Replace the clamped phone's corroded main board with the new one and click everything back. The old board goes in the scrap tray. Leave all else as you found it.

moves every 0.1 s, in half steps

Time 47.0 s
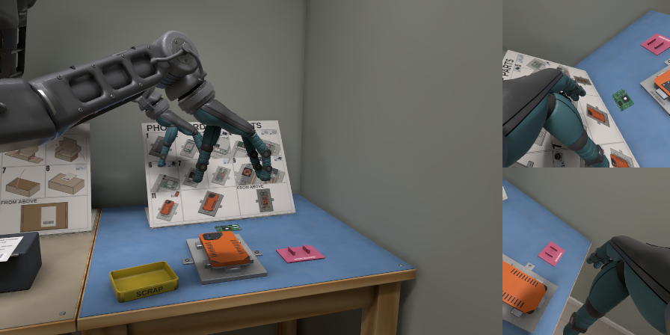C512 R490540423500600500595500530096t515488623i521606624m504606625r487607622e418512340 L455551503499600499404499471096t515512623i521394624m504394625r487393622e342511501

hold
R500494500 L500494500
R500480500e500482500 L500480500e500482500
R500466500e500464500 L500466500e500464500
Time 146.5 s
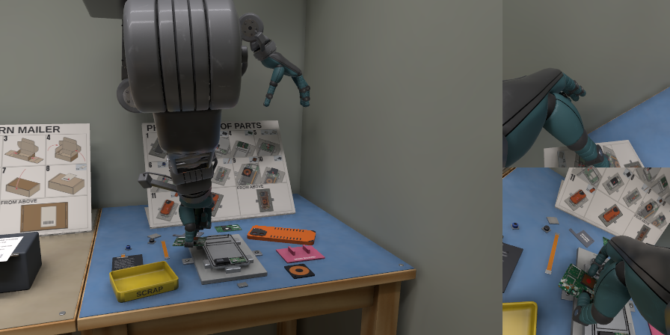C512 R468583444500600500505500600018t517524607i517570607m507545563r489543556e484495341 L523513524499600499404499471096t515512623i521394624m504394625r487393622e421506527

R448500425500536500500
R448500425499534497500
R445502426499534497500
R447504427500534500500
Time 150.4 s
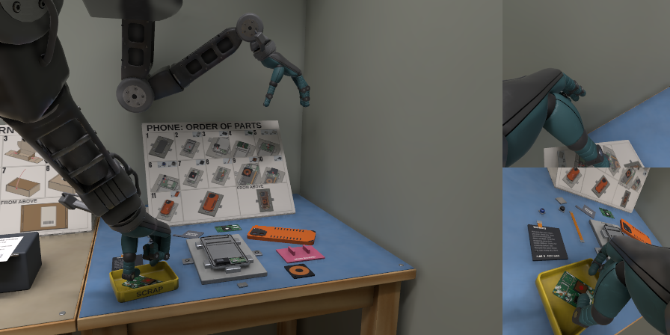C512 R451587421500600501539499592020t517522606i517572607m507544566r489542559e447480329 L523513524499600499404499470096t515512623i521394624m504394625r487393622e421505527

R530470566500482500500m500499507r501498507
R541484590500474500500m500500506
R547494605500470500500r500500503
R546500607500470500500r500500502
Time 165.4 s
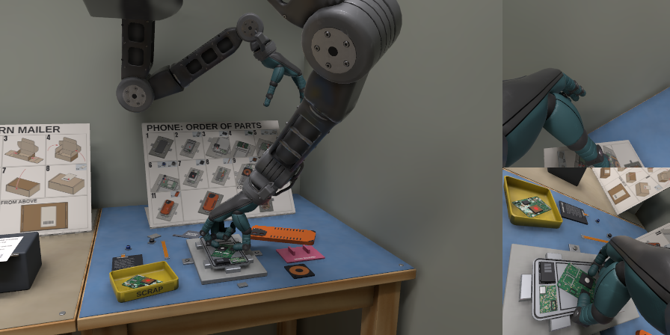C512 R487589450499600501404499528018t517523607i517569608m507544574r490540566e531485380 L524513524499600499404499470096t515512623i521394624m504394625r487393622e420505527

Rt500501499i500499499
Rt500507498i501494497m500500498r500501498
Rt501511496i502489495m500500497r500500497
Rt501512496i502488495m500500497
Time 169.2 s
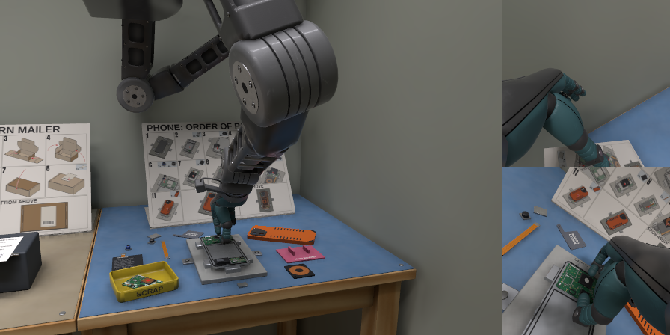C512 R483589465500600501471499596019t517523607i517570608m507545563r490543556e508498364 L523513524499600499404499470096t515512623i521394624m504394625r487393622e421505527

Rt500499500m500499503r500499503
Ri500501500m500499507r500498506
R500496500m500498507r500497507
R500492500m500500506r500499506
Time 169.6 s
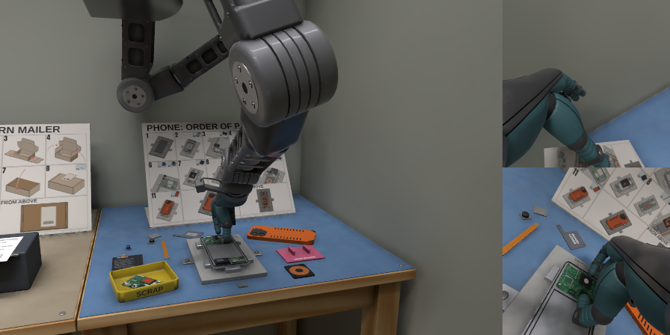C512 R483588465500600501471499596020t517522607i517572608m507543569r490541561e508498364 L523513524499600499404499470096t515512623i521394624m504394625r487393622e421505527

R500488500m499500505r500500504
R500488500
R500492500
Rr500500501
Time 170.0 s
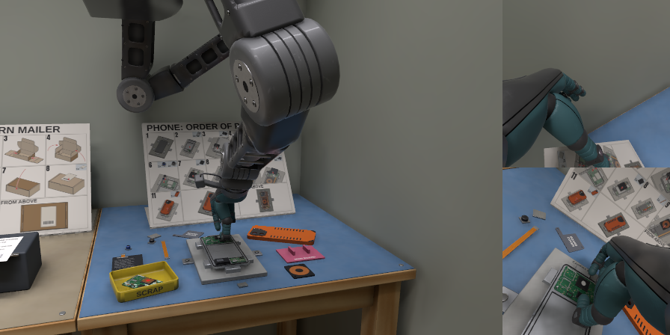C512 R483586465500600501471499596020t517522607i517572608m506543574r490541565e508498363 L524513524499600499404499471096t515512623i521394624m504394625r487393622e421505527

hold
hold
R493490502500510500500
R484484505500520500500
R467486511500528500500
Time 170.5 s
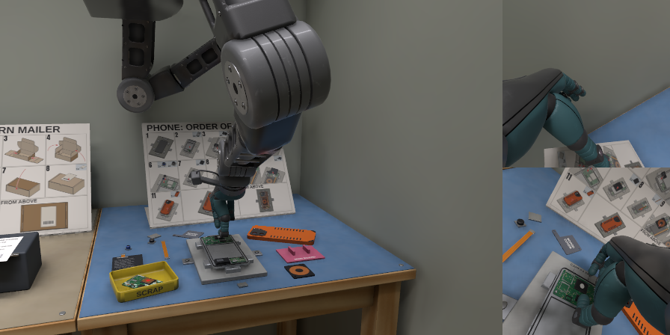C512 R482584465500600501477499597020t517522607i517572608m506543574r490541566e504499361 L524513524499600499404499471096t515512623i521394624m504394625r487393622e421505527

R455494515500534500500t500501500
R448498519500536500500
R448500519500536500500i500499500
R450500520501536498500e396516505
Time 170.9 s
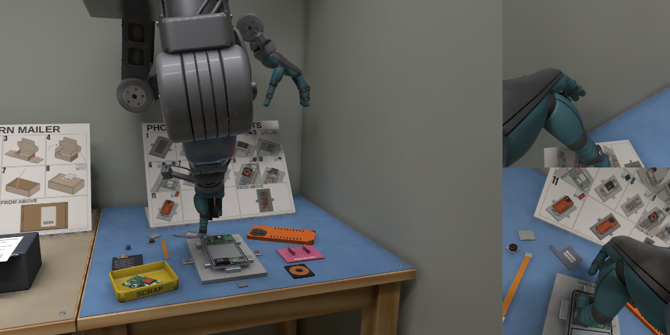C512 R472584469499600501501499600020t517523607i517572608m506543574r490541566e484505360 L523513524499600499404499471096t515512623i521394624m504394625r487393622e421505527

R448500519501536498500
R448500519503536499500
R448500519501536498500i500499500
R448500518501536498500
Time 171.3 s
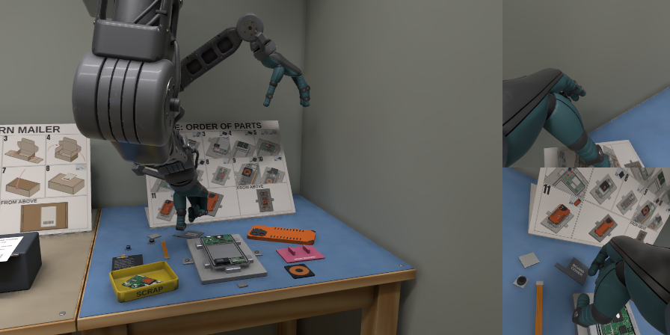C512 R462584473500600501527499596019t517523607i517571608m506543574r490541566e462506363 L524513524499600499404499471096t515512623i521394624m504394625r487393622e421505527

R448498519501536498500
R448500518501536498500t500501500
R450500520501536498500
R450504520500536500500
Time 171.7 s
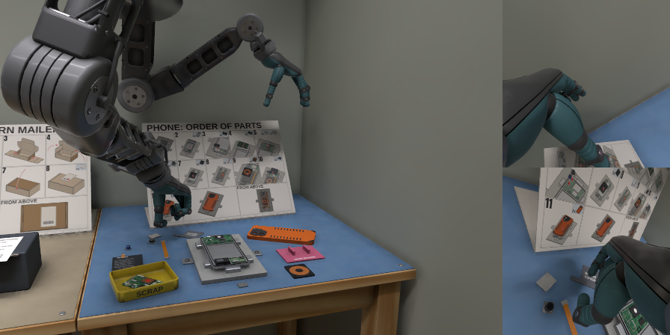C512 R451584477501600502551498586018t517523607i517570608m506543574r490541566e441502370 L523513524499600499404499470096t515512623i521394624m504394625r487393622e421505527

R450510518500534500500
R455520517501526498500
R464528514501518498500
R479530508
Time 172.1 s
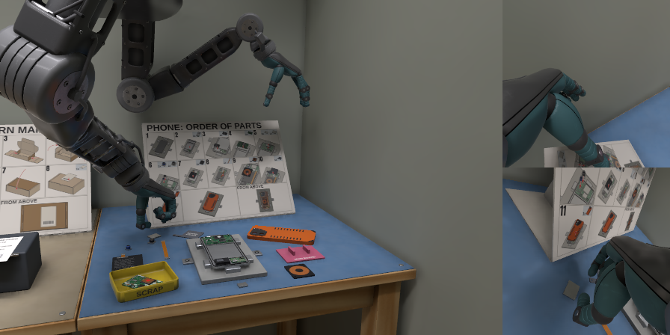C512 R442588480501600502567498575018t517524607i517570608m506543574r490541566e432499379 L523513524499600500404499470096t515512623i521394624m504394625r487393622e421505527

R492526504
R500518500
R500506500500500500500
R500500500
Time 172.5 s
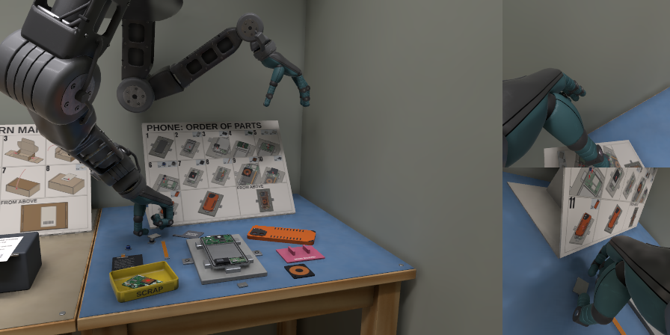C512 R441591480502600502567497574018t517524607i517570608m506543574r490541566e433499381 L524513524499600499404499470096t515512623i521394624m504394625r487393622e421505527

hold
hold
R500506500
R499512502500498500500
R499516502
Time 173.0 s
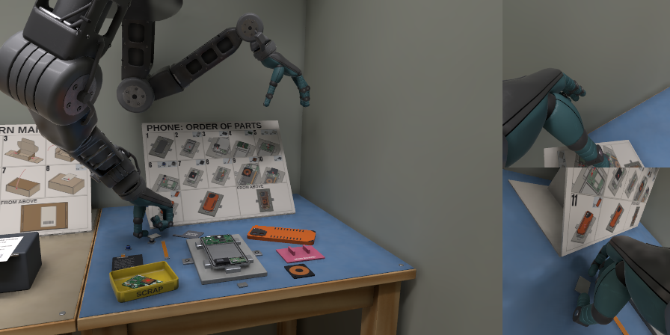C512 R441593481502600502567497574018t517524607i517570608m506543574r490541566e433500382 L523513524499600499404499470096t515512623i521394624m504394625r487393622e421505527

R501516503500498500500
R500512500
R500506500
hold
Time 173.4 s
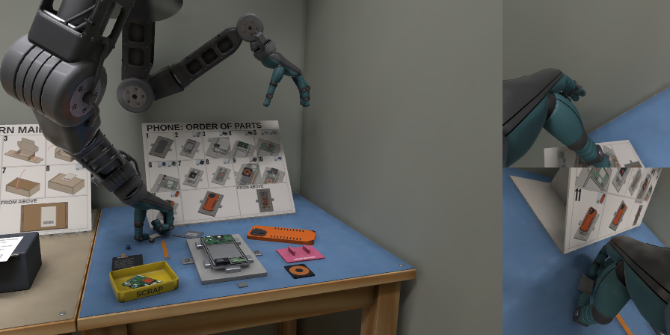C512 R441595481502600502566497575018t517524607i517570608m506543574r490541566e434500383 L523513524499600499404499470096t515512623i521394624m504394625r487393622e421505527

hold
Rt501505499i501495500
hold
Ri500495500
Rt500502500i500497500
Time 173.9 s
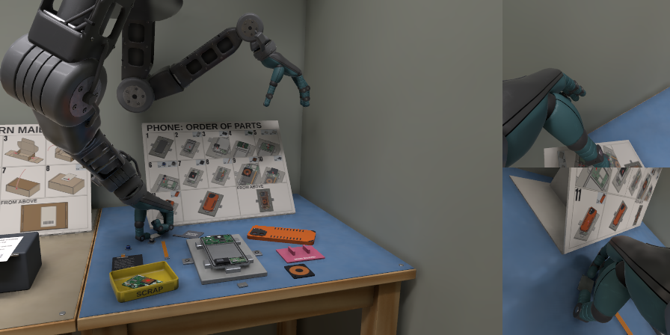C512 R441595481502600502566497575011t518528606i517566608m506543574r490541566e434500383 L524513524499600499404499471096t515512623i521394624m504394625r487393622e421505527

Rt500500501i500499500
Rt500499500i501498499
Rt500502499i501495498m500500498r500500497
Rt500506497i501492497m501500497
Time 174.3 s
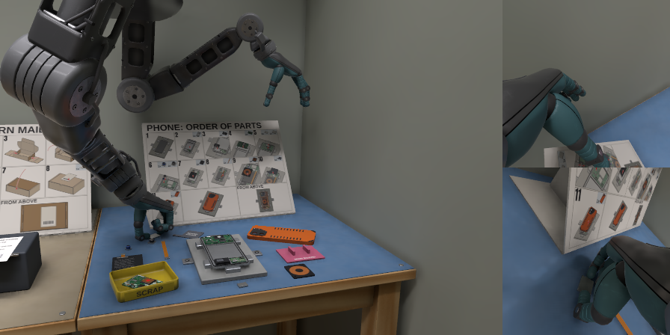C512 R441595481502600502566497575011t517527606i518564607m506543573r490541564e434500383 L524513524499600499404499470096t515512623i521394624m504394625r487393622e421505527

Rr500500497
R500498500t500507497i501492497m500500497r500500497
R500492500m500500497r500500497
R500478500m500500497r500500497
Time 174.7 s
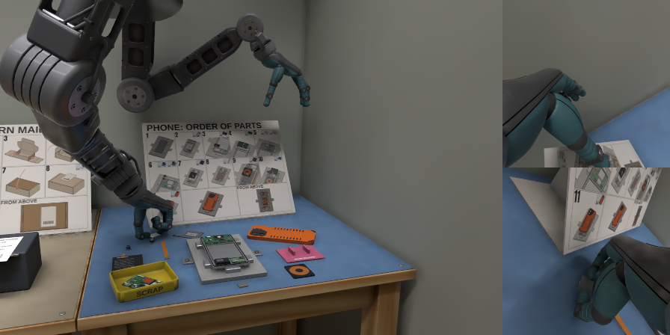C512 R441594481502600502566497575011t518528607i517565608m506543569r490541561e434500383 L524513524499600499404499470096t515512623i521394624m504394625r487393622e421505527

R505464497m500500497r500500497
R521454492500506500500
R545454485500514500500m500500497r500501497
R568468477500524500500e499496475
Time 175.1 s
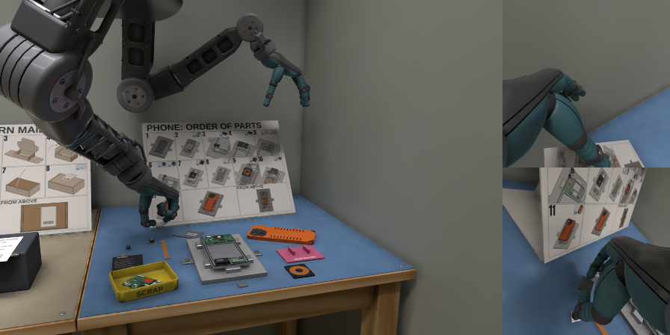C512 R447585479501600502571498570011t518528607i517565608m506543565r490541557e431498378 L523513524499600499404499471096t515512623i521394624m504394625r487393622e421505527

R584482472500532500500t500505498m500501498e505500483
R594494466499538497500m500501498r500501499e507502492
R594498466498538499500i501493497
R594502466500538500500m500501499r499501499
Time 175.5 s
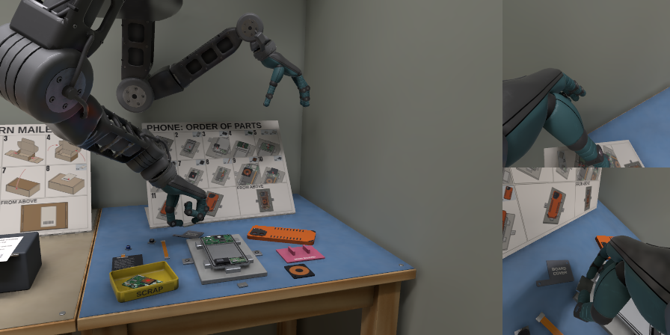C512 R465583472502600501587498550011t518528607i518564608m506544563r490542556e433498375 L523513524499600499404499470096t515512623i521394624m504394625r487393622e421505527

R594502468500536500500t500505497
R582506471501532498500t500504498i501494498
R566512477501526498500
R538520485498516499500
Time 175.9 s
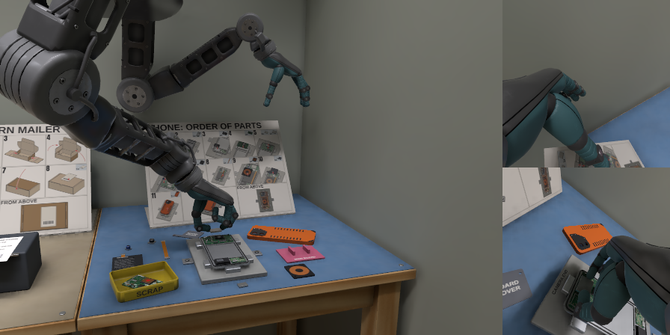C512 R481585466502600501595497530012t518528607i517564608m506545563r489543555e434500377 L524513524499600499404499470096t515512623i521394624m504394625r487393622e421505527

R515522492i501495498r500500501
R503516499t500503498m500500501
Ri501496498r501500502
Rt500502498m500499502r501499502
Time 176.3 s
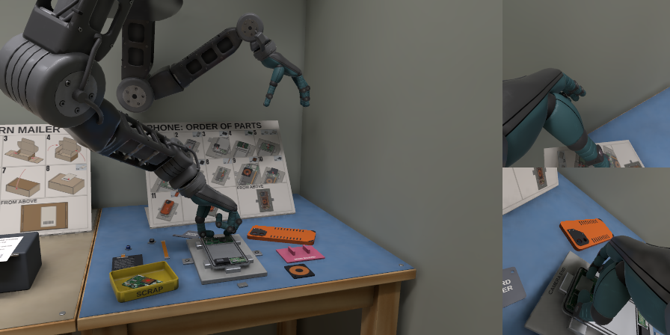C512 R482588466502600500596498529011t518528607i518564608m506545564r490543557e435500378 L524513524499600499404499470096t515512623i521394624m504394625r487393622e421505527

Rt499502498m500499502
Rm500499502r500499502
hold
R500500500500496500500t500503499i501495498
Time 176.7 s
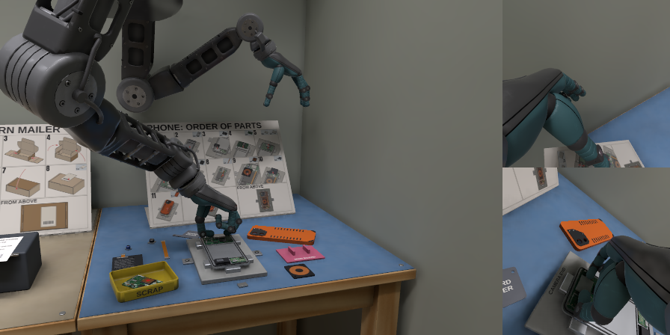C512 R482588466502600500596498530011t517528607i518565608m506544566r490542559e435500378 L524513524499600499404499471096t515512623i521394624m504394625r487393622e421505527

R502500501500488500500i501494497m500501500r500501499
R502502501501488498500m500501499
R502504501t500503498
R500504500500498500500t500502499i500498499
